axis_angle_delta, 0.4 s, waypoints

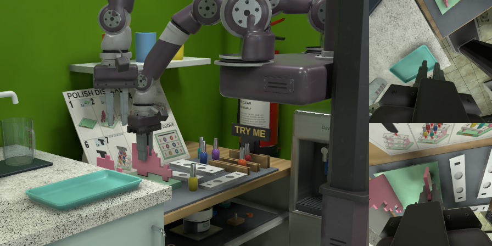R 486 82 89, 0 0 -100, 3 -100 0, 10. L 280 369 262, 0 0 -100, -69 -72 1, 19. Base. Camera -646 1193 493, 65 -74 -19, -75 -66 0

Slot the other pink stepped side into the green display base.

right position: 0.0 0.0 -1.0; gripper: 0.0
left position: 0.0 0.0 0.0
base: 0.0 0.0 0.0
